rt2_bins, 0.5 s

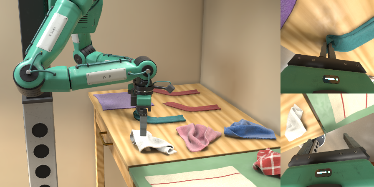R 223 -458 310, -2 1 -100, -25 -97 0, 110. L 343 46 186, -3 3 -100, 58 -82 -4, 6. Base. Camera -137 -1748 846, 25 92 -30, 97 -26 0

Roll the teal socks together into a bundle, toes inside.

0 128 128 128 128 128 128 0 140 111 133 162 151 130 244 128 128 128
